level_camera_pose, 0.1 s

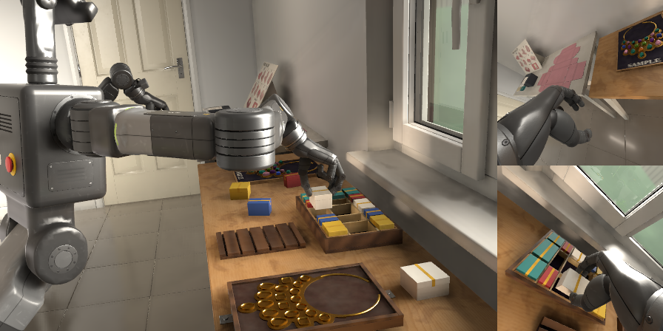R 140 374 1044, 0 100 -1, 99 0 12, 37, tips 15 20 124, 23 72 125, 6 72 125, -10 43 56, -22 42 51. L -337 295 1581, 0 100 0, -72 0 -70, 47, tips 15 -16 125, 24 -78 125, 6 -78 126, -10 -40 66, -22 -39 59. Base. Camera 466, -2 28 96, 100 8 0
R535594511500600499599500512037t500500500i500500500m500500500r500500500l500500500 L416574645500600500428500430047t500500500i500500500m500500500r500500500l500500500 B500500500

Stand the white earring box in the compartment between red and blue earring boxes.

R535596512500600500599500512022t500510498i500495499m500496499l501499501 Ll500500499
